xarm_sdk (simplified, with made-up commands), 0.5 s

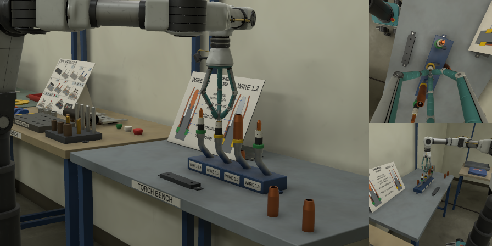R 570 -354 197, 0 0 -100, 94 -35 0, 7, tips 0 -10 199, 9 4 199, -8 5 199. Base. Camera -818 -1569 482, 70 69 -17, 70 -71 1
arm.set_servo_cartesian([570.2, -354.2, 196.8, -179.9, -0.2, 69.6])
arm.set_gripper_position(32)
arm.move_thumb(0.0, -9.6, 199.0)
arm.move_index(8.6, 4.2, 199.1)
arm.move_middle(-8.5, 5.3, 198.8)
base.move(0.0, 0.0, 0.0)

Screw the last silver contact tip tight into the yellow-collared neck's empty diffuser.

arm.set_servo_cartesian([570.5, -354.3, 196.8, -179.8, -0.1, -2.7])
arm.set_gripper_position(29)
arm.move_thumb(0.0, 6.2, 192.7)
arm.move_index(-10.2, -6.1, 190.1)
arm.move_middle(9.3, -6.9, 190.2)
